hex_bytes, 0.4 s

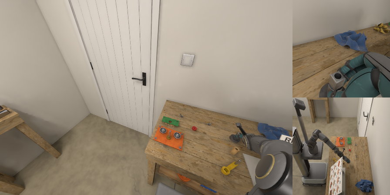R 565 546 336, -2 82 58, 100 0 4, 17, tips 13 23 104, 20 53 105, 6 53 105. Base. Camera 644, 0 60 80, 100 0 0

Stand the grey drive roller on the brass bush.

8A25737FC9D17F2577F95800800800800800800800800800800800800
